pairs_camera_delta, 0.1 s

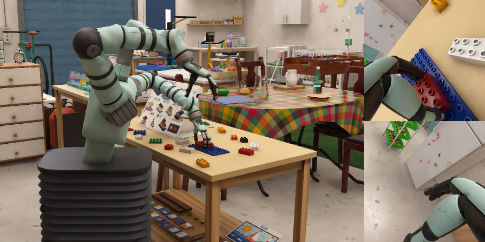R 63 -85 1451, 0 98 21, 93 8 -36, 81, tips 13 -10 103, 18 89 104, 3 90 105. L 89 106 2071, 3 97 23, -58 -17 79, 57, tips 12 -7 104, 18 -77 105, 4 -78 105. Base. Camera 563, 0 -98 -21

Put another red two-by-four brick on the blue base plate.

R: position x=+2 y=+0 z=+1 thumb thumb_x=+0 thumb_y=+0 thumb_z=+0 index index_x=+0 index_y=+0 index_z=+0 | L: position x=+0 y=+17 z=+4 rotation rx=+0.0 ry=+0.0 rz=+0.4 grip=-15 thumb thumb_x=+3 thumb_y=-42 thumb_z=-13 index index_x=-1 index_y=+29 index_z=-4 middle middle_x=+0 middle_y=+15 middle_z=-2 | base forward=+0 left=+0 turn_left=+0.0
